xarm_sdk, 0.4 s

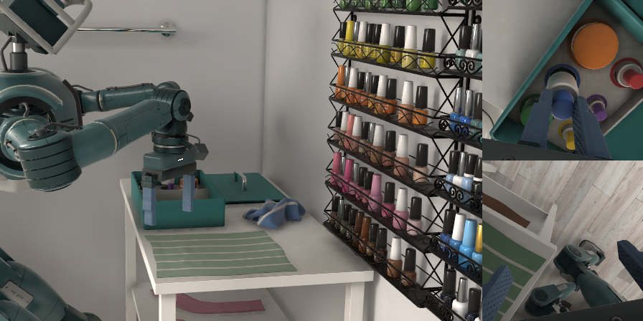R 319 -337 868, 0 0 -100, -70 -71 0, 110. L 413 401 802, 0 0 -100, 42 -91 0, 22. Base. Camera 128 -1768 1273, 22 95 -20, 98 -22 2
right.set_servo_cartesian([319.3, -337.4, 868.0, 180.0, 0.2, -44.6])
right.set_gripper_position(850)
left.set_servo_cartesian([412.8, 401.1, 802.5, 179.7, -0.2, 24.6])
left.set_gripper_position(169)
base.move(0.0, 0.0, 0.0)

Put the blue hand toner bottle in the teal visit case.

right.set_servo_cartesian([319.5, -337.4, 868.1, 180.0, 0.2, -44.6])
left.set_servo_cartesian([414.2, 400.4, 790.5, 179.7, -0.2, 24.6])
left.set_gripper_position(66)
base.move(0.0, -0.3, 0.0)
